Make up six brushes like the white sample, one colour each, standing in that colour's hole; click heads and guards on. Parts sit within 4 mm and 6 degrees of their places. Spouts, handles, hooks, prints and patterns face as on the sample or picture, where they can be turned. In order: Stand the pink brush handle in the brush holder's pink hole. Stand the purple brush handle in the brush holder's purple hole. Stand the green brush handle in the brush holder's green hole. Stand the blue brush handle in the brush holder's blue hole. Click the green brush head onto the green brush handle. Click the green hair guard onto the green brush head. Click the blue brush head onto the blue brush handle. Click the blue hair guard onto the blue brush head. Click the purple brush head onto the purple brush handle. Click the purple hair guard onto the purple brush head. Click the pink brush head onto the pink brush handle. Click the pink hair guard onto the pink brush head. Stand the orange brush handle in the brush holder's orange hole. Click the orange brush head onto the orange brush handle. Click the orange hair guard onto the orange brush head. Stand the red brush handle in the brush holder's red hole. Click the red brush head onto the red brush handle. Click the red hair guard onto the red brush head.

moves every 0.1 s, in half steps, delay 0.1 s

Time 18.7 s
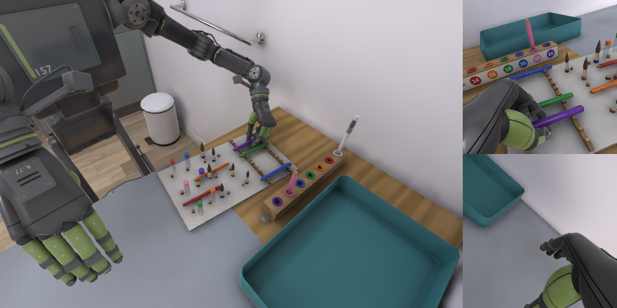C547 R450583289499600501570501429096t515488623i521606624m504606625r487607622l472604602e366565284 L519637395465588467446510583003t515467625i516440626m506457574r490460566l479461559e471593484

Lt500488496i501510496m500500497r500500497l500500497
L496488500t501488496m500500497r500500497
L497474499502500499500m500500497r500500497l501500497
L498454492504500498500m500500497r500500497
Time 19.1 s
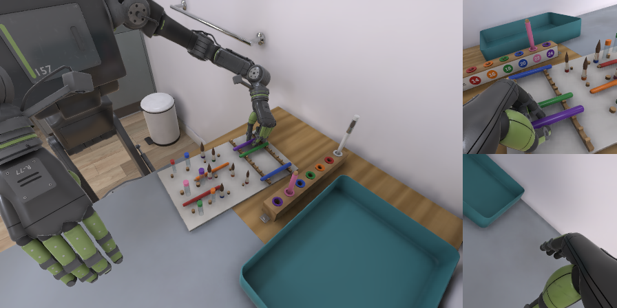C547 R450583289499600501570501429096t515488623i521606624m504606625r487607622l472604602e366565284 L519637395465588467446510583002t515466624i516441625m506457572r490460564l479460557e471593485

L499438480506498495500t501490497i502511496m500500497r500500497l501499498
L502438463513498485500m500500497r500500497l500500498
L502446450518496478500
L504452445522494476500m500500497r500499497l500500498
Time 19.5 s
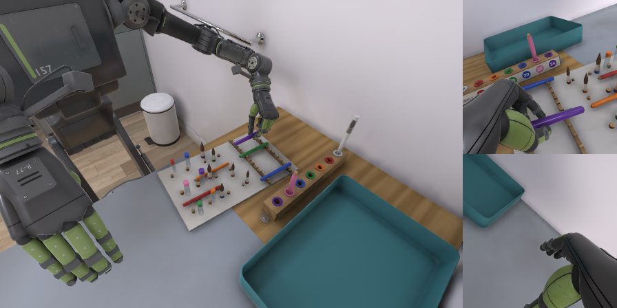C547 R450583289499600501570501429096t515488623i521606624m504606625r487607622l472604602e366565284 L520625391471591472446508584002t515466624i516441625m507456568r490460560l479460554e476587485

L504456445522494473500
L504460445524494472500m500500497l500499498
L503464443522494473500
L507462441522494473500m500499498r500499499l500499499
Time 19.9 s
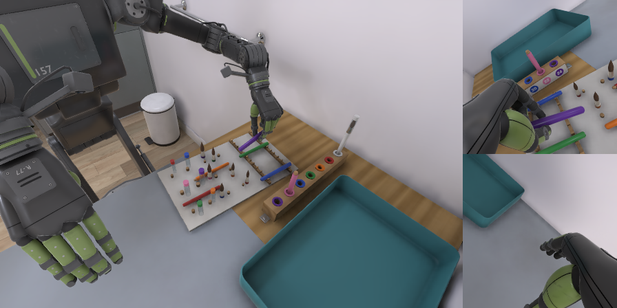C547 R450583289499600501570501429096t515488623i521606624m504606625r487607622l472604602e366565284 L522616379490599488444504582002t515466624i516441625m507456565r490459557l479460552e487584475

L507464438522496473500
L507466437524496472500
L504466436524494472500m500500499r499499499
L505464437522494473500
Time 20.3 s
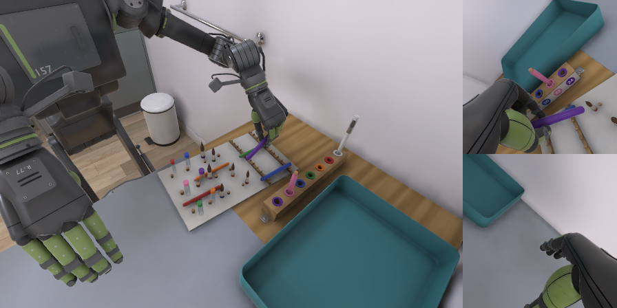C547 R450583289499600501570501429096t515488623i521606624m504606625r487607622l472604602e366565284 L525609366511599506441501581002t515466624i516441625m507455563r490458557l478459551e494587454

L505466437522494473500
L506470439524496472500
L507474441524496472500
L506478444522494473500
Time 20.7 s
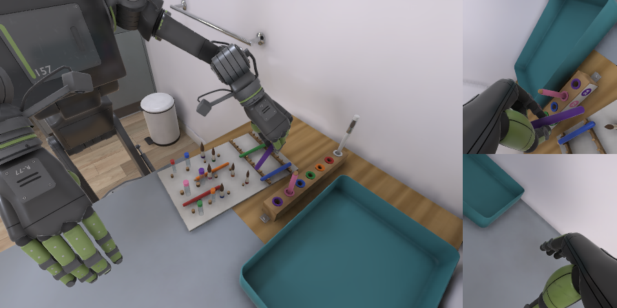C547 R450583289499600501570501429096t515488623i521606624m504606625r487607622l472604602e366565284 L527602353530592525438499578002t515466624i516441625m507455563r490458556l478459551e498585431

L504484445522494473500
L504488449522496473500
L505492451522496473500
L505498455522496473500
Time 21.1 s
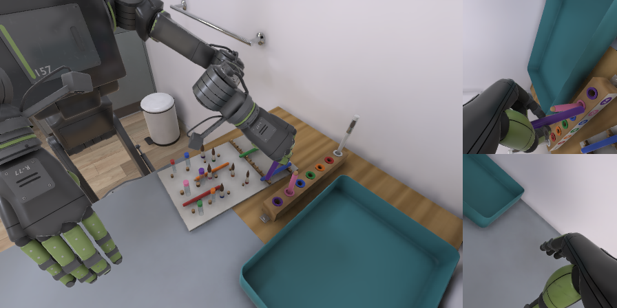C547 R450583288499600501570501429096t515488623i521606624m504606625r487607622l472604602e366565284 L529598341546578542434498575002t515466624i516441625m507455563r490458556l478459551e496580412

L503504461524496472500
L503520470523494475500
L500536478522496476500
L499548489515498481500
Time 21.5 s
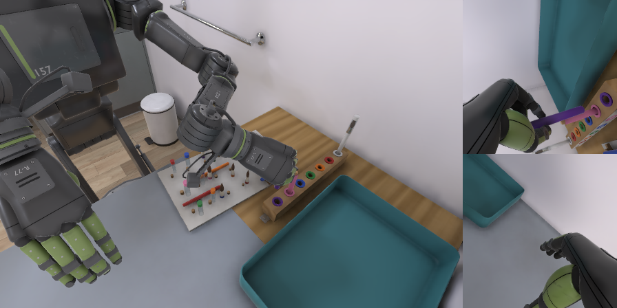C547 R450583288499600501570501429096t515488623i521606624m504606625r487607622l472604602e366565284 L531599332558558557431498572002t515466624i516441625m507455563r490458556l478459551e491577398

L498552501509498487500
L500542504505500493500
L499524503501500497500
L499510503
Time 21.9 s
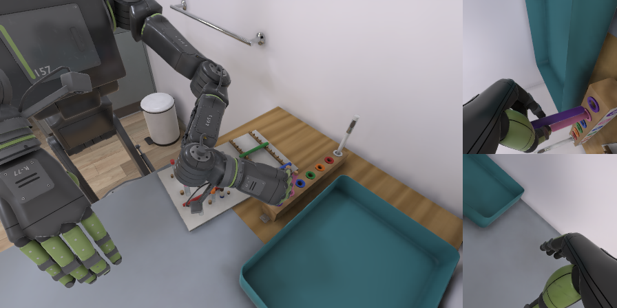C547 R450583288499600501570501429096t515488623i521606624m504606625r487607622l472604602e366565284 L531609331563546562430499571002t515466624i516441625m507455563r490458556l478459551e486581394

hold
L499498503
hold
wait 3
L502498504
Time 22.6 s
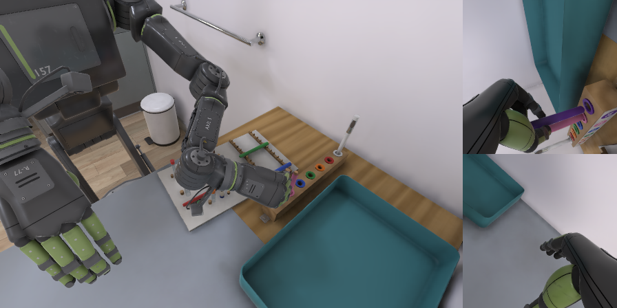C547 R450583288499600501570501429096t515488623i521606624m504606625r487607622l472604602e366565284 L531611331563547562430500571002t515466624i516441625m507455563r490458556l478459551e486582394

hold
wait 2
L499498503
L497500504497500499500
L497504504496500497500
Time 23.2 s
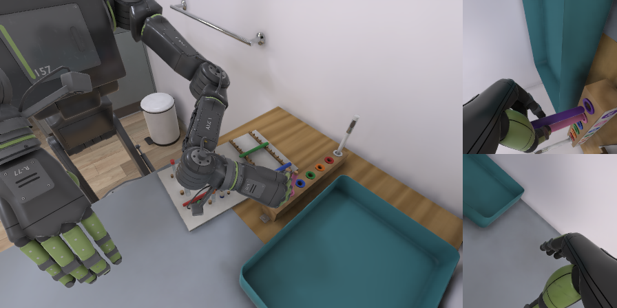C547 R450583288499600501570501429096t515488623i521606624m504606625r487607622l472604602e366565284 L531611331563547562430500571002t515466624i516441625m507455563r490458556l478459551e486582395

L498504505496500497500
L497504504
L499506503
L499508503
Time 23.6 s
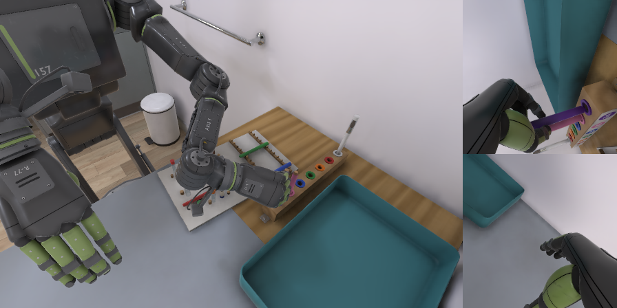C547 R450583288499600501570501429096t515488623i521606624m504606625r487607622l472604602e366565284 L531612331563547561430502571002t515466624i516441625m507455563r490458556l478459551e486583395

L499508503
L498508501
L499508503
L499508503
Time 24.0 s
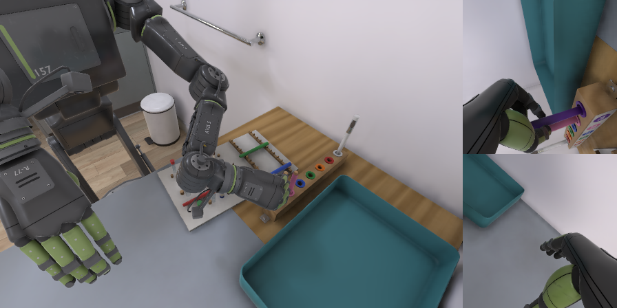C547 R450583288499600501570501429096t515488623i521606624m504606625r487607622l472604602e366565284 L531615331563547561430502571002t515466624i516441625m507455563r490458556l478459551e485584395

L501508502
L499508503
L499508503
L499508503
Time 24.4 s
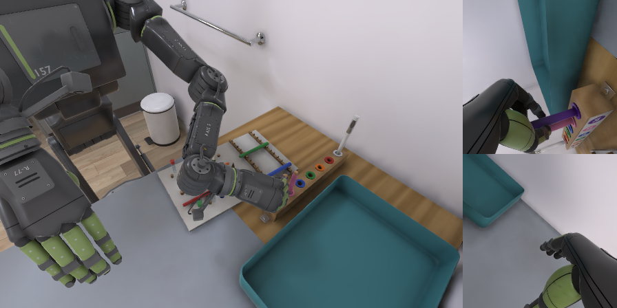C547 R450583288499600501570501429096t515488623i521606624m504606625r487607622l472604602e366565284 L531617331563547561430502571002t515466624i516441625m507455563r490458556l478459551e485585395

L499508503
L499508503
L499508503e500496496
L499508503
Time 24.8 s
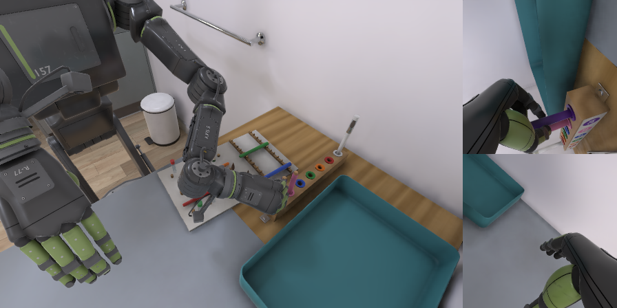C547 R450583288499600501570501429096t515488623i521606624m504606625r487607622l472604602e366565284 L531619331563547561430502571002t515466624i516441625m507455563r490458556l478459551e484586395

L501506502
L499508503
L499508503
L499506503t501495499i501506498
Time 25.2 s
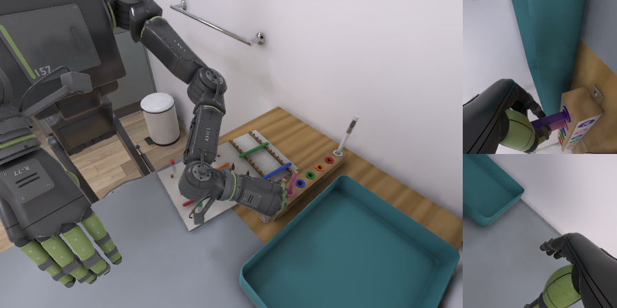C547 R450583288499600501570501429096t515488623i521606624m504606625r487607622l472604602e366565284 L531621331563547561430502571002t515466624i516441625m507455563r490458556l478459551e484586395

L499504503t499500500i500501500
Lt500502500i500498500
Lt500504500i500496500
Lt500505500i499494500m500500502r500501502l500501502
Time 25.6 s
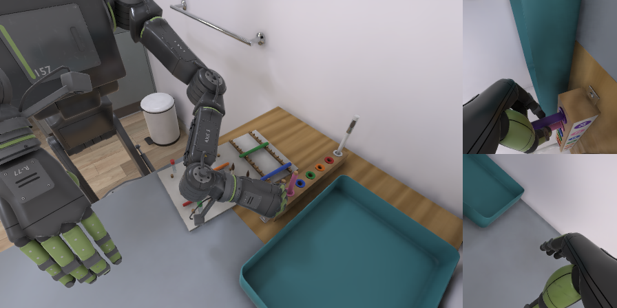C547 R450583288499600501570501429096t515488623i521606624m504606625r487607622l472604602e366565284 L531623331563547561430502571005t515468624i516439625m507455563r490458556l478459551e483586395

Lt500505500m500503504r501503503l500501504
Lm500501507r500501506l500501503
Lm500500504r500500504l501501505
L498492501i500499500m500500503r500500503l501501504
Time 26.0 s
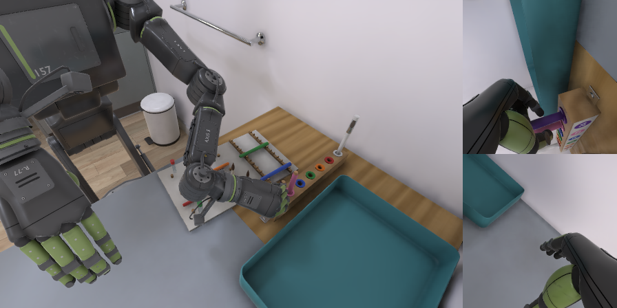C547 R450583288499600501570501429096t515488623i521606624m504606625r487607622l472604602e366565284 L531623331563547561430502571012t515473624i515434625m507457568r490460561l478460555e483586395

L498482501m500500502r500500502l501501504
L496464500498500501500r500500502l500500502
L495444498497500504500m500500502r500500502
L493432499492500511500m499500502r500500502
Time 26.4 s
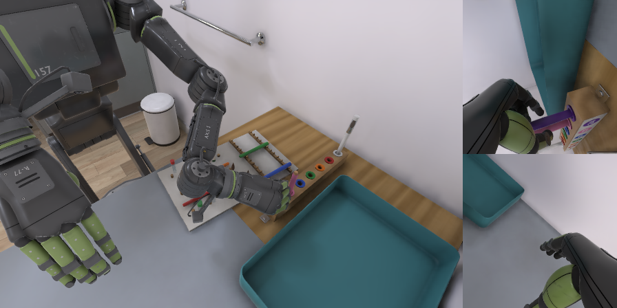C547 R450583288499600501570501429096t515488623i521606624m504606625r487607622l472604602e366565284 L531617331563548561430502571013t515473624i515433625m507457570r490460564l479461559e484585395

L495430503486502521500m499500502r500500502
L496442511482502527500m500500502
L497460521480502528500
L496476529480502528500m500499502
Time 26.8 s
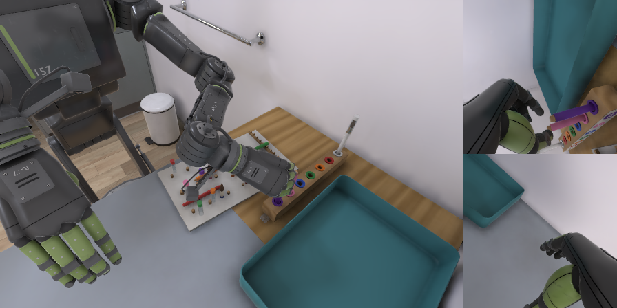C547 R450583288499600501570501429096t515488623i521606624m504606625r487607622l472604602e366565284 L529605331555564554431499572013t515473624i515433625m506457573r490460566l478461559e489581398

L497484535481502529500
L497490539481500529500t500499500i500502500e519504548
L496496542479500530500t501495499i501507498m500500499r500500499l501500499e519506553
L497500544479502530500t500499500i500502500m500500501r500500501l501500500
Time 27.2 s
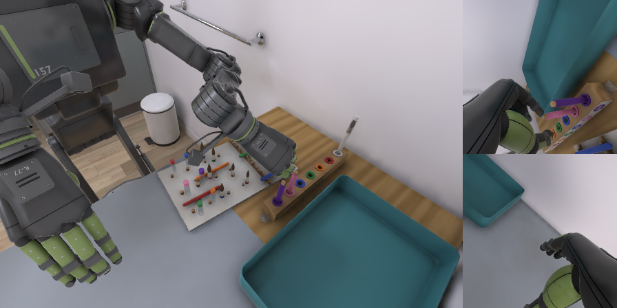C547 R450583288499600501570501429096t515488623i521606624m504606625r487607622l472604602e366565284 L528603339539582542432495573012t515473624i515434625m506457574r490460566l478461559e494581408

L498504546479502530500t500496499i500504499m500500499r500500499
L498508550480502528500t500501500i500499500m500500501r500500501
L497514553480502528500t500496499i500504499m500500499r500500499l500500499
L499518556481502529500t500502501i500499501m500500501r500500501l500500501
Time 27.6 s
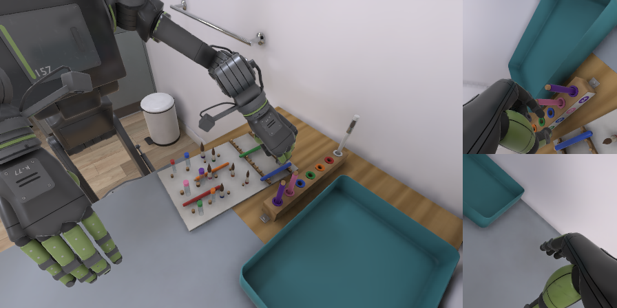C547 R450583289499600501570501429096t515488623i521606624m504606625r487607622l472604602e366565284 L527605348520594528435491576008t515470623i516437624m506457574r490460566l479461559e497585422

L500520558481502529500t500497500i500503500m500500499r500500499l500500499
L498524559479500530500t500493499i501507498m500500497r500500497l500500497
L498526559479500530500t499501501i499499501m500500501r500500501l500500501
L498526559480502528500i499496501r500500501l500500502
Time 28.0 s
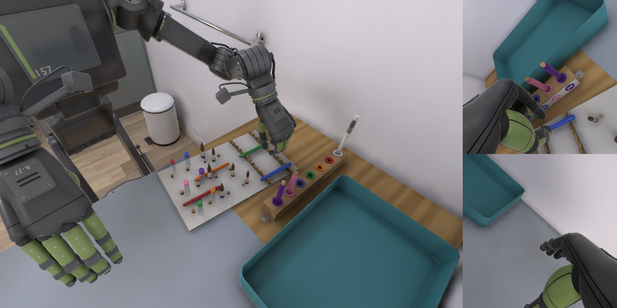C547 R450583289499600501570501429096t515488623i521606624m504606625r487607622l472604602e366565284 L526610359501599515438489577003t516467623i516440624m506457572r490460565l479461558e495589439

L498526559480502528500t500505501r500500502l500500502
L498526559481502529500t500502500
L497528557481502529500
L498528555480502528500
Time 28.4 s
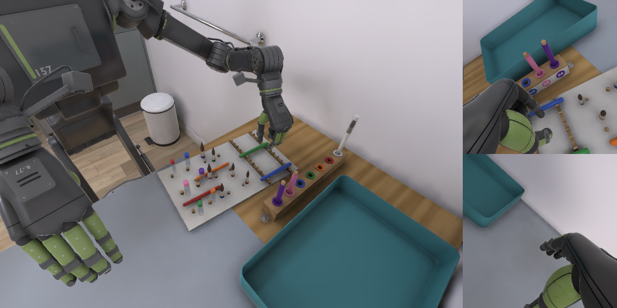C547 R450583289499600501570501429096t515488623i521606624m504606625r487607622l472604602e366565284 L525617373476597498442487580008t515470624i515437625m506457575r490460566l479461560e491591456

L499528556480502528500
L497528553483502524500
L495530549487500518500
L495528536493500512500
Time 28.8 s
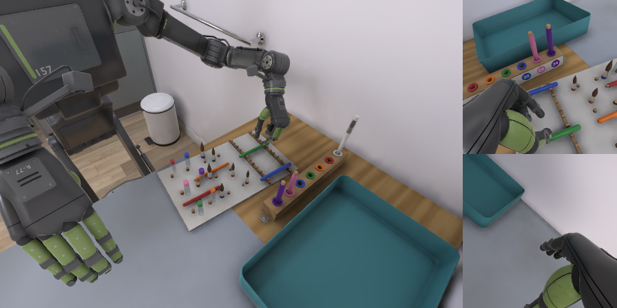C547 R450583289499600501570501429096t515488623i521606624m504606625r487607622l472604602e366565284 L525624384458590485445488583008t515470624i515437625m506457575r490460566l479461560e485593467

L496524515
L496514502
L497506499
L497500499500500500500
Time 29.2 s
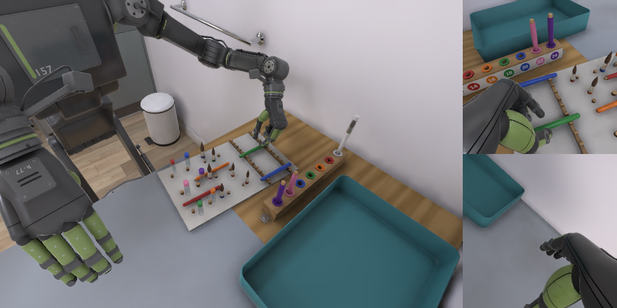C547 R450583289499600501570501429096t515488623i521606624m504606625r487607622l472604602e366565284 L524628387455587483446488583008t515470624i515437625m506457575r490460566l479461560e482594470

hold
L498496501
L498502501
L497514499
L495526498
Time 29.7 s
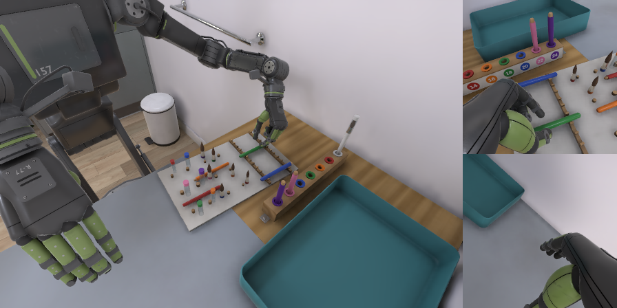C547 R450583289499600501570501429096t515488623i521606624m504606625r487607622l472604602e366565284 L524629387454587483446488583008t515470624i515437625m506457575r490460566l479461560e482594470

L496532500
L497526499t500495500i500504500
L497518499
L498508501t500495500i500505500
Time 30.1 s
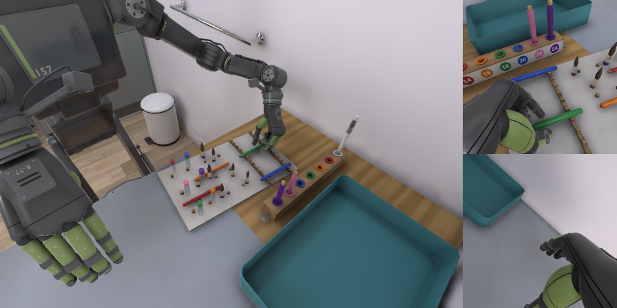C547 R450583289499600501570501429096t515488623i521606624m504606625r487607622l472604602e366565284 L524635387454587483446487583008t515470624i515437625m506457575r490460566l479461560e481597469

Lt500496500i501505500
Lt500500499i500501500
Lt501496498i501504498m500500499r500500499l500500499
Lt501491497i502508497m500500497r500500497l500500497
